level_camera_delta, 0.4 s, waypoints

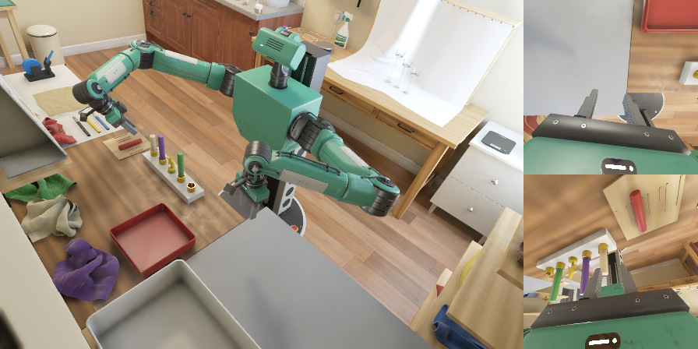R -391 773 1031, 52 82 25, -45 2 90, 33. L 65 754 662, -1 100 0, -57 0 82, 48. Base. Camera 1727, 10 67 74, 99 -14 0

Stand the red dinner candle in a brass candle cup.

R479506512487488526497 L500500500501500500500 B500500500
